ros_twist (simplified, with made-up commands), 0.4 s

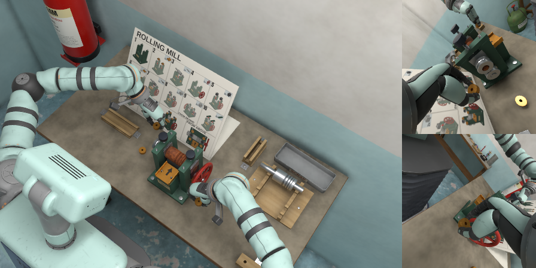R 389 -146 126, -1 0 -100, -9 100 0, 10, tips 13 23 104, 13 55 105, 5 38 53. L 514 119 137, 0 0 -100, -14 99 0, 10, tips 13 -24 104, 13 -55 105, 5 -38 53. Base. Camera 16 -444 1335, 40 31 -86, 60 -80 -1

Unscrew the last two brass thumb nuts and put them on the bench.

right_twist: {linear: {x: -0.014, y: -0.032, z: -0.196}, angular: {x: 0.01, y: 0.00, z: -0.20}}
right_gripper: {position: 0.000}
right_thumb: {thumb_x: 0.000, thumb_y: 0.000, thumb_z: 0.000}
right_index: {index_x: 0.000, index_y: 0.000, index_z: 0.000}
right_middle: {middle_x: 0.000, middle_y: 0.000, middle_z: 0.000}
left_twist: {linear: {x: 0.007, y: 0.034, z: -0.213}, angular: {x: 0.00, y: -0.01, z: -0.30}}
left_gripper: {position: 0.000}
left_thumb: {thumb_x: 0.000, thumb_y: 0.000, thumb_z: 0.000}
left_index: {index_x: 0.000, index_y: 0.000, index_z: 0.000}
left_middle: {middle_x: 0.000, middle_y: 0.000, middle_z: 0.000}
cmd_vel: {linear: {x: 0.000, y: 0.000}, angular: {z: 0.000}}
